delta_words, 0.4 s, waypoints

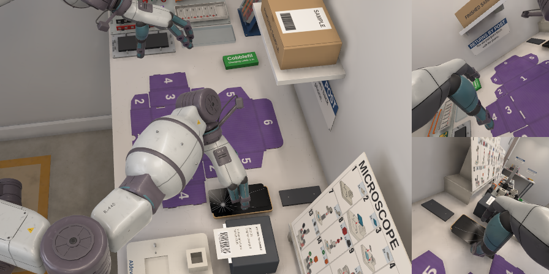R 83 1072 621, 19 98 -1, 31 -7 -95, 49, tips 22 10 153, 21 105 155, 9 54 93. L -116 950 1018, 19 98 3, -97 19 -13, 119, tips 21 14 152, 30 -130 154, 6 -130 154. Base. Camera 1132, 0 81 59, 100 0 0

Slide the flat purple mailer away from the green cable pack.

R left 8 up 21 away 5 tipnear 6 ccw 23 tipleft 3t500500500i500500499m500500499 L right 0
